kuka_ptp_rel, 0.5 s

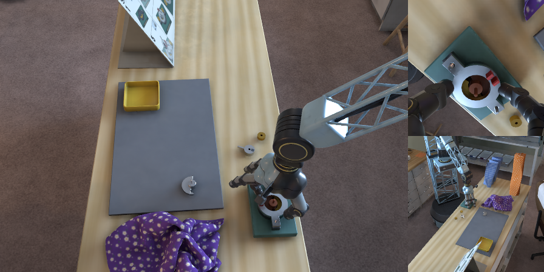R joints 19 39 25 108 -25 39 29, 694 -5 52, 0 0 -100, 99 -14 0, 67, tips 0 -46 176, 30 107 169, 0 44 178, -30 107 170. Torso joints 479. Camera 583 498 952, 33 -51 -80, -83 -56 2

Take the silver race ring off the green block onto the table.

PTP_REL {A1 0.88, A2 -2.43, A3 1.19, A4 -0.35, A5 1.69, A6 2.65, A7 -1.33}
GRIP(52.9)
SET_index({index_x 0.0, index_y -8.8, index_z 4.3})
SET_ring({ring_x 0.0, ring_y -6.0, ring_z 3.4})
